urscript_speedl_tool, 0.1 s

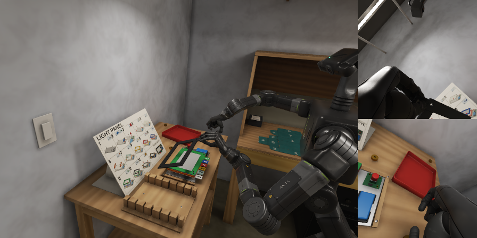R 254 535 1141, 0 100 1, -74 -1 68, 18, tips 17 24 107, 17 70 107, 6 43 74, -10 41 66, -22 39 59. L 147 476 920, -93 18 32, 10 96 -25, 0, tips 17 -39 124, 20 -56 126, 4 -52 125, -12 -48 122, -27 -49 109. Base. Camera 656, 2 37 93, 100 -6 0

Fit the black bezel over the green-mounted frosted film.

speedl(in_tool([0.000, 0.000, 0.000, 0.00, 0.00, 0.00]), a=5) # right
rq_move(207) # right
set_thumb([0.000, 0.000, 0.000]) # right
set_index([0.000, 0.000, 0.000]) # right
set_middle([0.000, 0.000, 0.000]) # right
set_ring([0.000, 0.000, 0.000]) # right
set_little([0.000, 0.000, 0.000]) # right
speedl(in_tool([0.138, 0.076, -0.046, 0.62, -0.16, 0.14]), a=5) # left
rq_move(255) # left
set_thumb([0.000, 0.000, 0.000]) # left
set_index([0.000, 0.000, 0.000]) # left
set_middle([0.000, 0.000, 0.000]) # left
set_ring([0.000, 0.000, 0.000]) # left
set_little([0.000, 0.000, 0.000]) # left
set_base([0.000, 0.000, 0.00])
